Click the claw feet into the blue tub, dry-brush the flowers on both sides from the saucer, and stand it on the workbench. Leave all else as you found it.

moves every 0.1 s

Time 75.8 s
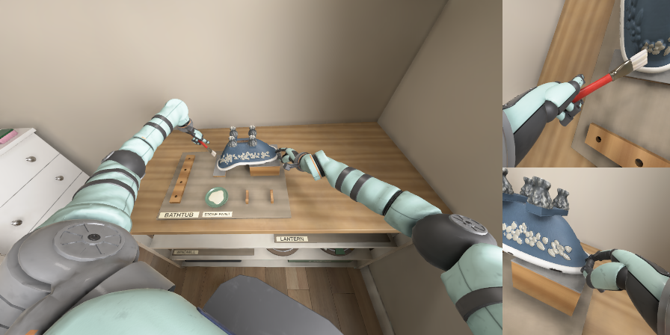C549 R519629361451585520505480598000t528565579i524592602m505534554e574579267 L426630390477590464457457421000t545416565i519460547m504462545e412578317 E527542

hold
L500498499
Ri499493502
L500498497
L499496489502497502500
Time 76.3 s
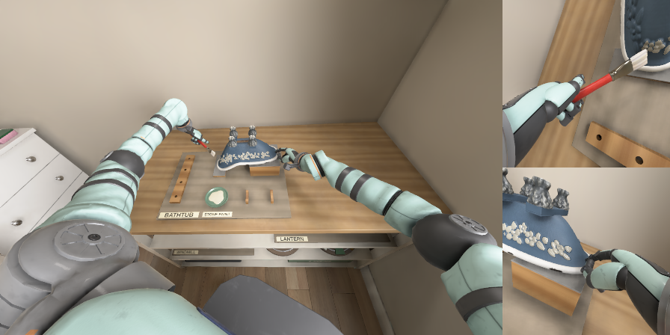C549 R519629361451585520505480598000t528565579i524592602m505534554e574579267 L426630389476590464457457420000t545416565i519460547m504462545e411578316 E527542

L497494478504493505500
L495491463506489508500
L495488452508485510500e455490467
L496488446509483511500
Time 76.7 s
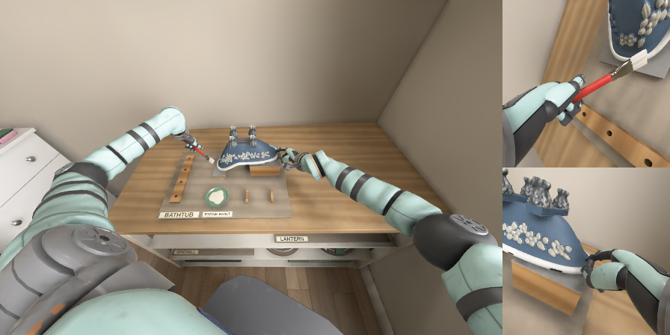C549 R519629361451585520505480598000t528565579i524592602m505534554e574578267 L424626373470590469478462410000t545416565i519460547m504462545e394575305 E527542

Ri499493502 L499490444508483511500
L503492444507484510500
L506495445507484510500
L509498446507484510500
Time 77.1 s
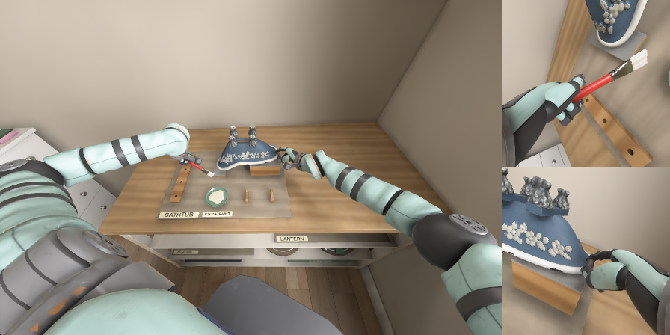C549 R519629361451585520505480598000t528565579i524593602m505534554e574579267 L425624349463589473506473404000t545416565i519460547m504462545e383564296 E527542

L512500446507485510500
L513501448506486509500
L512503454505487508500
L509509468504491506500
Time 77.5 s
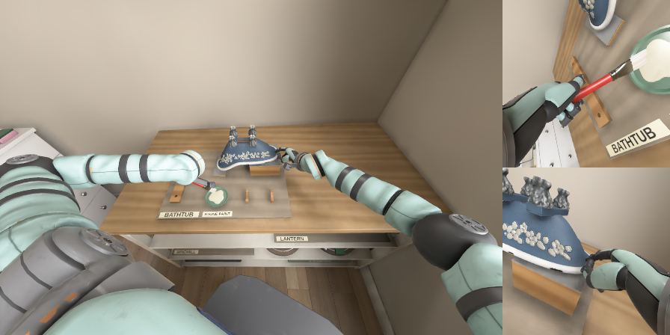C549 R519629361451585520505480598000t528565579i524593602m505534554e574578267 L429625329457587474527485405000t545416565i519460547m504462545e384563298 E527542

L506514483502495504500
L503514493
L501512497e502516498
L500508499
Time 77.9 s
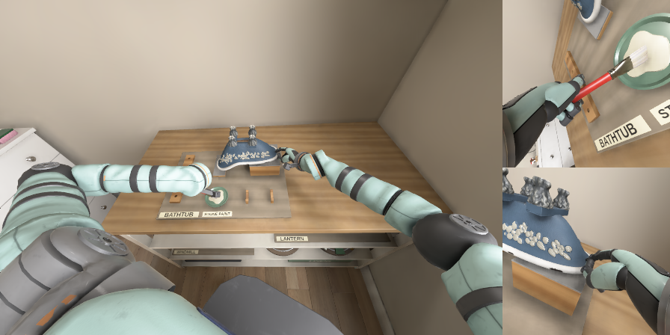C549 R519629361451585520505480598000t528565579i524592602m505534554e574578267 L430632326456586474530486406000t545416565i519460547m504462545e386569299 E527542

L501504499
L501499499t502500500
L501494500t504501501
L500486501t506502501
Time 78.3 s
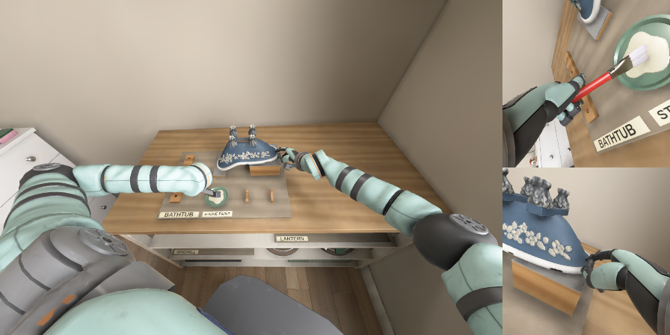C549 R519629361451585520505480598000t528565579i524592602m505534554e574578267 L431631326456586474530486406000t547416566i519460547m504462545e387570299 E527542

L498479505500501500500t506503501
Ri499492503 L494477520500503499500
L490478537499505498500
L488479550498507497500
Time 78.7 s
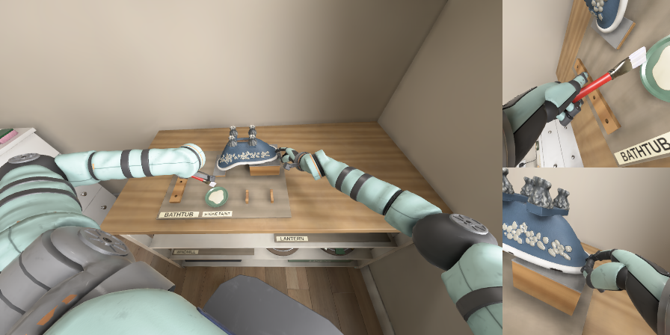C549 R519629361451585520505480598000t528565579i524592602m505534554e574578267 L428622338457586475525484404000t553419567i519460547m504462545e385563299 E527542

L487480557498509497500e501504500
L489482561499510497500e506513505
L492486563499511497500
Ri500492502 L498489566499512496500
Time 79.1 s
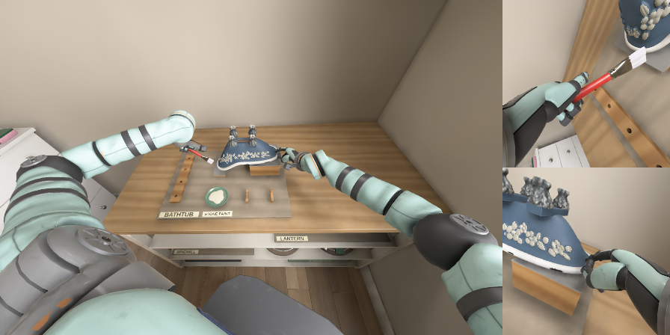C549 R519629361451585520505480598000t528565579i524592602m505534554e574578267 L424615365458588478509480403000t553419567i519460547m504462545e388566301 E527542

L504493566499513496500
L515496561498514495500
L528497555498516495500
Ri499493502 L544497544498518496500
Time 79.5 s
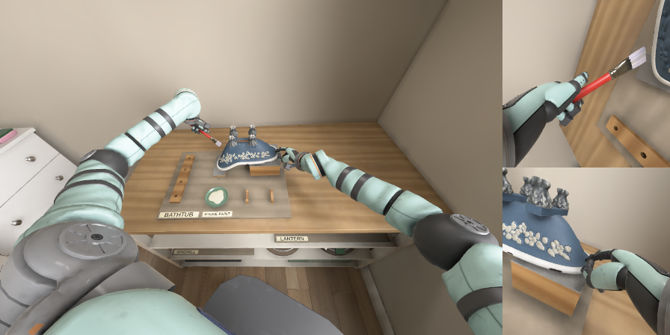C549 R519629361451585520505480598000t528565579i525592602m505534554e574578267 L432614391460590482487475404000t553419567i519460547m504462545e404574313 E527542

L558496534498519498500
L566491528498521504500
L569487524498523510500
L571487518500523511500t499499500
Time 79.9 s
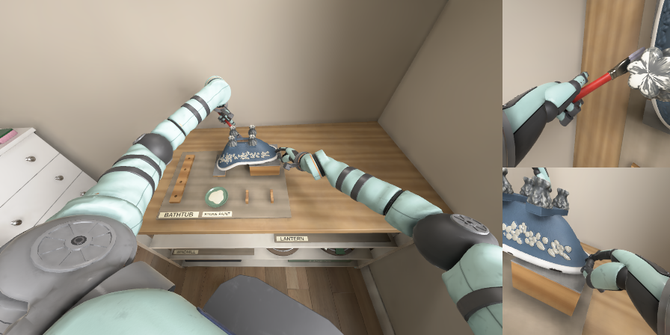C549 R519629361451585520505480598000t528565579i524592602m505534554e574578267 L456611403451587490463469413000t553419567i519460547m504462545e430573325 E527542

L572490511501521509500t498499500
L569493501501518506500
L563496493501515503500
L546497489501510501500
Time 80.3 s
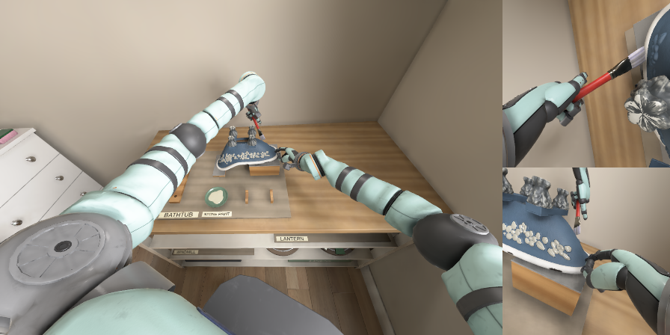C549 R518629361450585520505480598000t528565579i525592602m505534554e574578267 L487608404442581506443465426000t551418567i519460547m504462545e453568327 E527542

Ri499494502 L528498488501505500500
L513498492
hold
Ri499493503
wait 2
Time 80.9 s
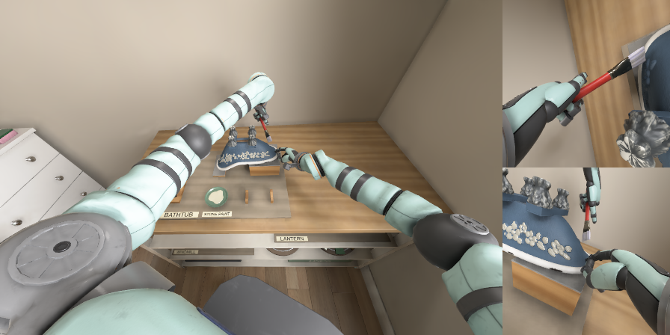C549 R519629361451585520505480598000t528565579i524592602m505534554e574578267 L493608402442581508441465427000t551418566i519460547m504462545e456569327 E527542

Ri499494502
Ri499493502 L499499498
hold
Ri499495502
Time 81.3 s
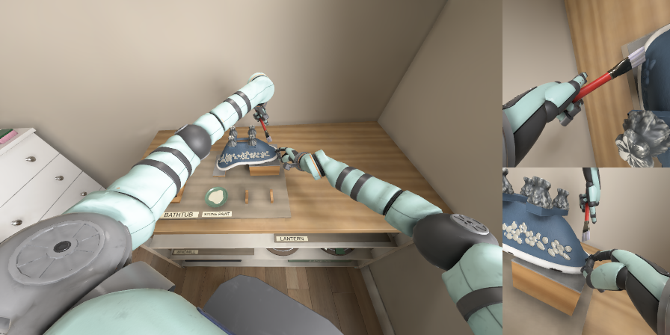C549 R519629361451585520505480598000t528565579i524592602m505534554e574578267 L492608402442581508441465427000t551418566i519460547m504462545e456569327 E527542

Ri499494502
hold
Ri499495501
L498499496501501501500
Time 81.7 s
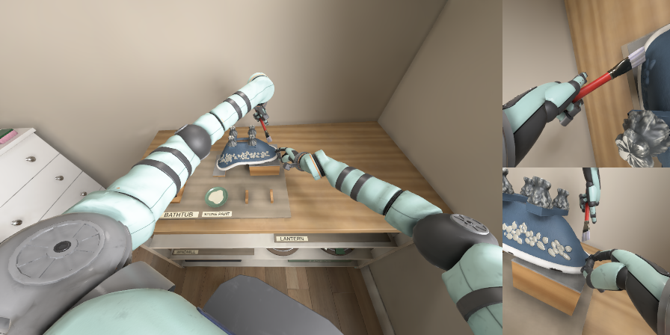C549 R519629361451585520505480598000t528565579i524592602m505534554e574578267 L492608402442581508441465427000t551418566i519460547m504462545e456569327 E527542

Ri499494501 L495500493501501503500
Ri499494502 L491500490502501504500
L489500489503502504500
Ri499493502 L486500492502501504500t502501500
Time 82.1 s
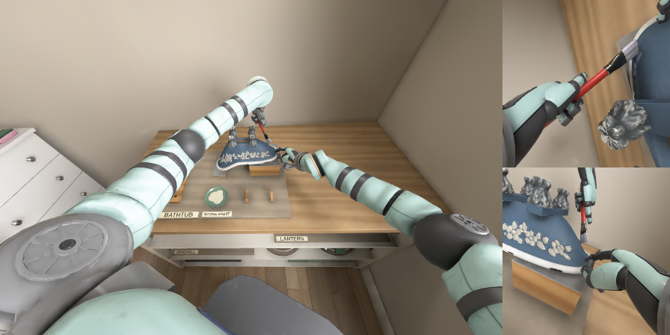C549 R518629361451585520505480598000t528565579i524592602m505534554e574578267 L490609400439579511441465427000t551418566i519460548m504462545e450573326 E527542

Ri499494502 L483499498t504502501
L480499501500498501500
L474499502500495501500
L471499500500494501500
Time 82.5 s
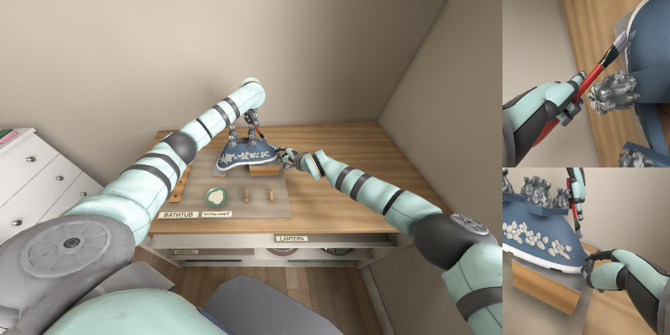C549 R518629361450585520505480598000t528565579i524593602m505534554e574578267 L482609399437577511444465425000t551416564i519460548m504462545e444574326 E527542

L469499498500494501500
L470499495500493500500e481499498
L471498494499493500500
Ri499494503 L471500494499493499500
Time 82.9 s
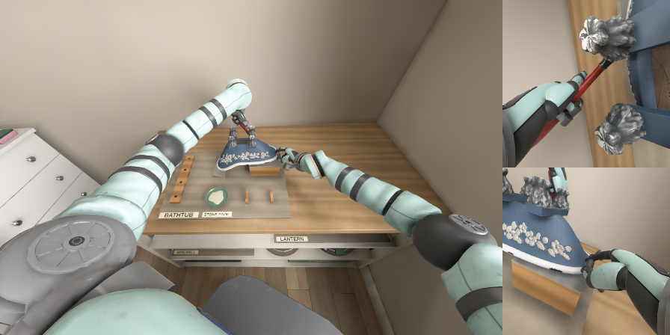C549 R519629361451585520505480598000t528565579i524592602m505534554e574579267 L468609398437578502453465419000t551417565i519460548m504462545e435575325 E527542

L471502493500492497500
L472504492500492495500
Ri498495502 L472505492500491494500
L474506490500491493500
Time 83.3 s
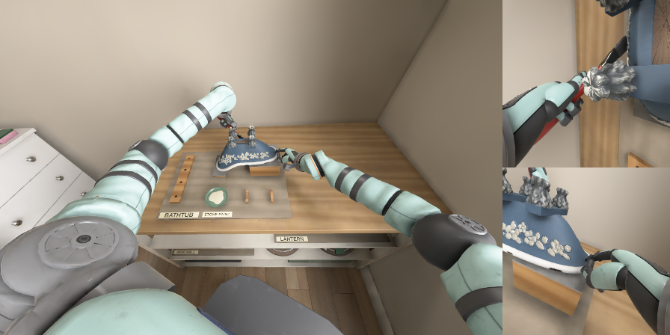C549 R519629361451585520505480598000t528565579i525592603m505534554e574579267 L456611396444582494462468413000t552417565i519460548m504462545e424576323 E527542

L475506488501490492500
L475507487501489492500
Ri497495502 L476508486501489493500
L478510485502489493500
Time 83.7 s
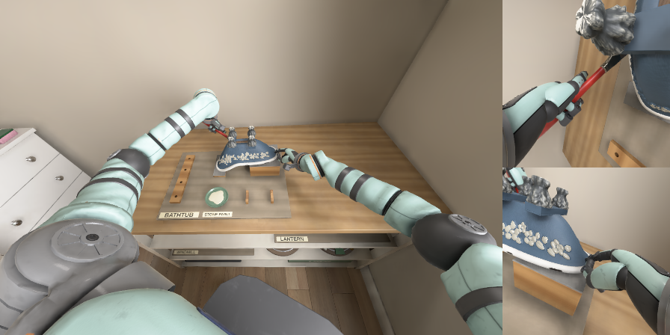C549 R519629361451585519505480598000t528565579i525592603m505534554e574578267 L446615390456589487474474407000t553418566i519460548m504462545e413578317 E527542

Ri497494501 L480512485502488493500
L482513484502487493500
Ri497495501 L483514482502487494500
Ri497494501 L485515480503486494500
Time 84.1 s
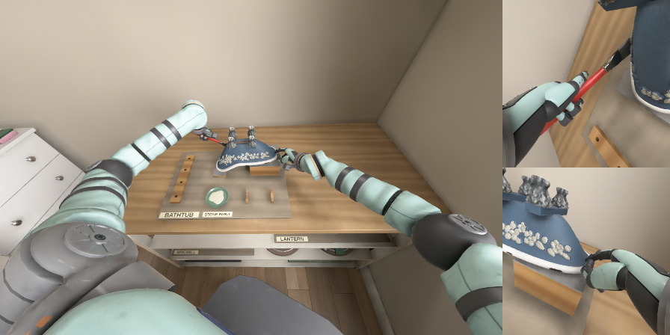C549 R519629361451585519505480598000t528565579i525592602m505534554e574578267 L438621384467593484488479403000t553418566i519460548m504462545e403580310 E527542

L487514479503485494500
L489513477503484494500
Ri496493502 L491512476503483494500
L495510474504482494500
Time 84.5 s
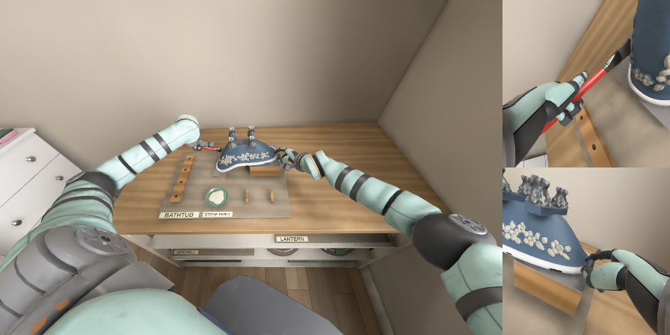C549 R519629361451585519505480598000t528565579i524592601m505534554e574578267 L433629374482597482513484402000t553418566i519460548m504462545e395582302 E527542

L498508472504481495500
Ri497493502 L500506473504481495500
L503505476504483495500
Ri497493503 L505503480503486496500
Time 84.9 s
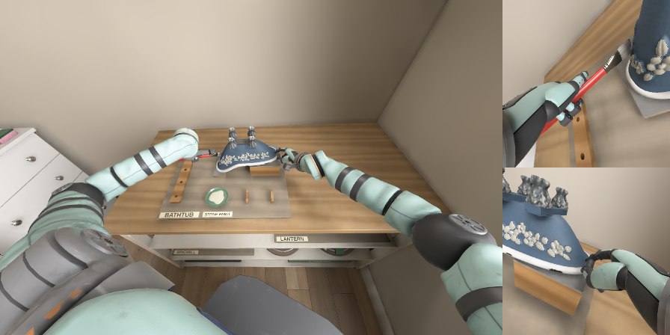C549 R519629361451585519505480598000t528565579i524591601m505534554e574578267 L433632363495599486539489409000t553418566i519460548m504462545e390584296 E527542

L505502485503489498500
L499500489502493499500
Ri498495502 L490497492501496499500
L485490503500500495500
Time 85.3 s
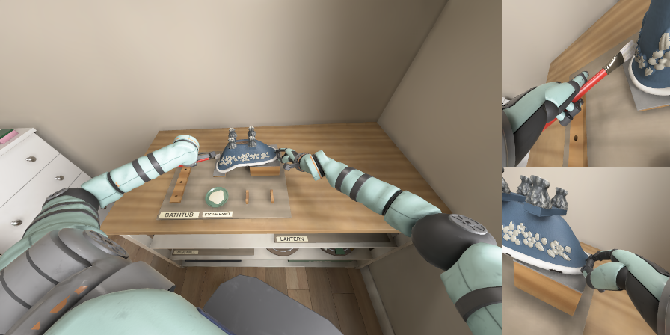C549 R519629361451585519505480598000t528565579i524591602m505534554e574579267 L432633358500599489550491414000t554419566i519460548m504462545e387584293 E527542

L486481522499504489500
Ri498495502 L492473541498507483500
Ri498495502 L501467557498510478500
L510466563499511477500
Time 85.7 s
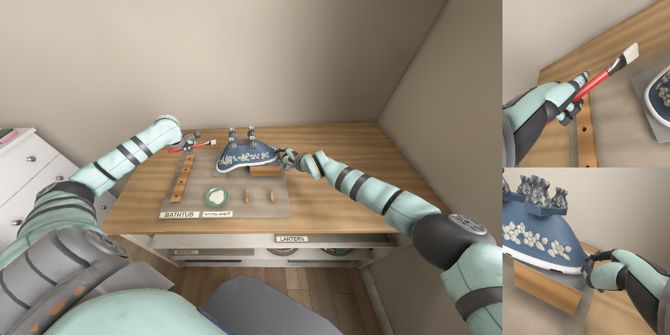C549 R519629361451585519505480598000t528565579i524592602m505534554e574579267 L429623375522596484537477410000t554419567i519460548m504462545e389580297 E527542

Ri498496501 L517466561499510478500
L530469550498508482500
L547473536497505489500
L559476526496502495500
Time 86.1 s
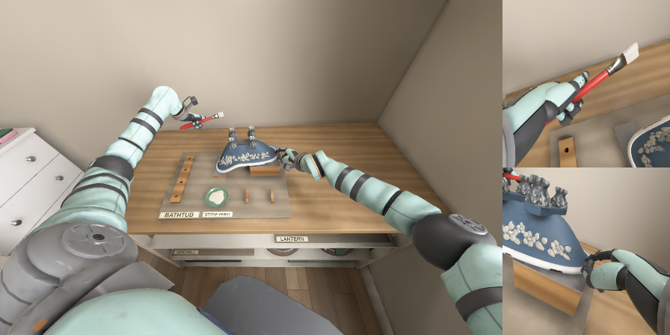C549 R519629361451585519505480598000t528565579i524592602m505534554e575579267 L443610397544586476519465408000t554419567i519460548m504462545e408578314 E527542

L563477521495501498500
L556480516496501499500
L543484511497501500500
L526489506498500500500
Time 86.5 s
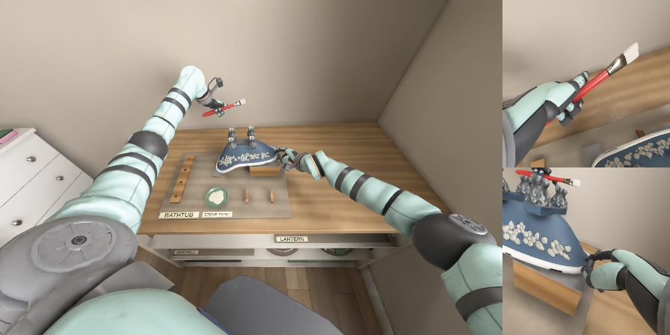C549 R519629361451585519505480598000t528565579i525592602m505534554e574578267 L466602404546583469516458411000t554419567i519460548m504462545e429569326 E527542

L511494501
Ri497496501
L500499498501500500500
hold
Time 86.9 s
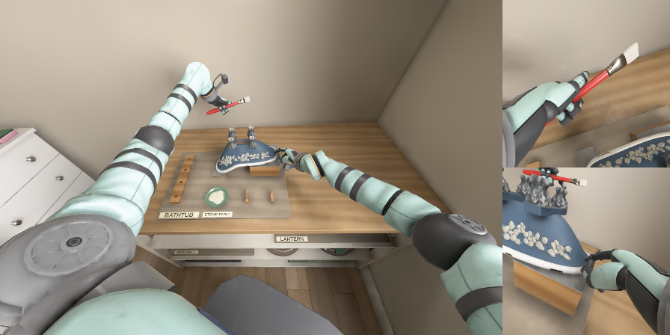C549 R519629361451585519505480598000t528565579i524592602m505534554e574578267 L469601405546583469516457411000t554419567i519460548m504462545e432568327 E527542

Ri497496502
Ri497495502
Ri497496502
hold
L501498498
Ri497495502
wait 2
Ri498496501 L501499499501504503500
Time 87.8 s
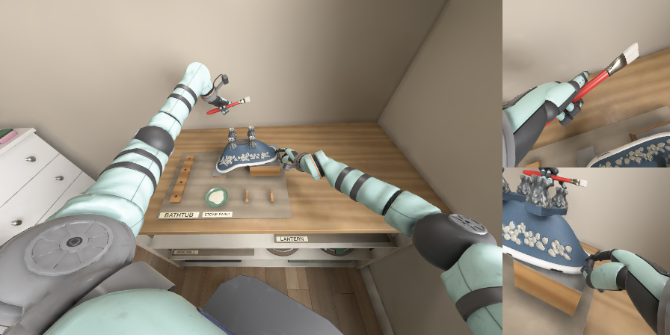C549 R519629361451585519505480598000t528565579i524593602m505534554e574578267 L469601405546583469516458411000t554419567i519460548m504462545e432568327 E527542

L501500499502509507500
L502502498504514511500
Ri498495502 L503504497505519515500
L506503498505522517500
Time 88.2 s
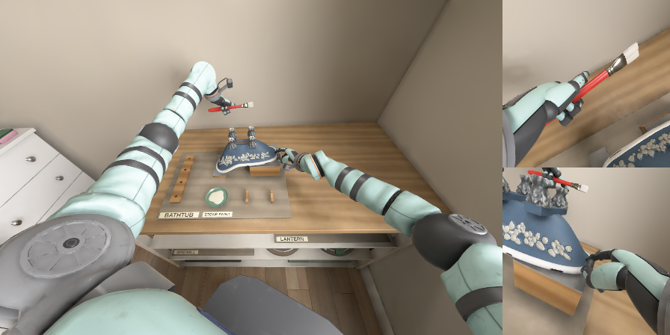C549 R519629361451585519505480598000t528565579i524593602m505534554e574578267 L469603405525591466504464407000t554419567i519460548m504462545e436566328 E527542

L509502498505522518500
L512502498505522518500
L514502498506522518500
L517502497506522518500
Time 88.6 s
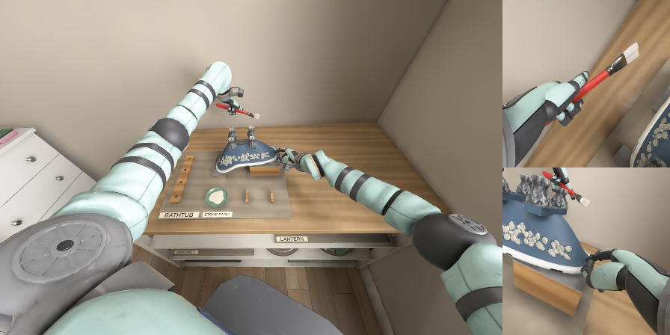C549 R519629361451585519505480598000t528565579i524593602m505534554e574578267 L472605405489595471481469407000t554419567i519460548m504462545e444565329 E527542

L520501496505522518500
L523502494505522518500
L525503493505523517500
Ri498494501 L527503492505522517500
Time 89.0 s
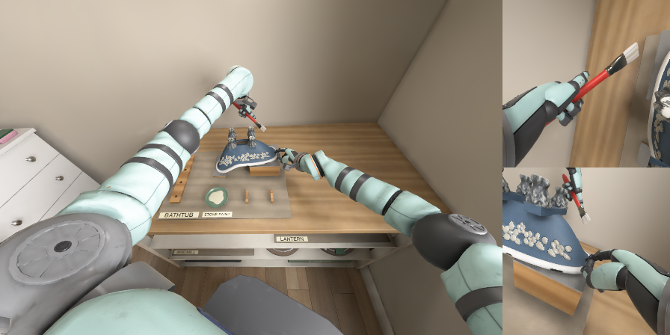C549 R518629361451585519505480598000t528565579i524593602m505534554e574578267 L481607404456589488458468415000t554419567i519460548m504462545e450566328 E527542

L529503491505521516500
L523502492504516513500
Ri498494502 L515501494503511509500
Ri498495502 L508500496
